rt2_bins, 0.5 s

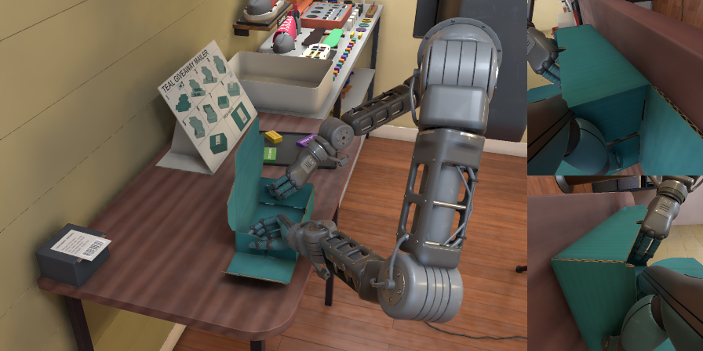R 436 -109 890, 77 2 -64, -5 100 -3, 20, tips 16 30 124, 21 67 125, 4 63 124, -12 62 122. L 424 104 876, 88 15 -45, -14 99 5, 0, tips 11 -40 124, 19 -52 125, 4 -52 124, -13 -51 122. Base. Camera 71 1099 1741, 26 -80 -54, -95 -30 -2

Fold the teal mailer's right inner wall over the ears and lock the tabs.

0 129 126 123 128 125 128 254 130 145 119 128 116 122 129 123 125 128 128 128 128 128 128 128 128 128 255 128 128 128 128 128 128 128 128 128 128 128 128 128 128 128
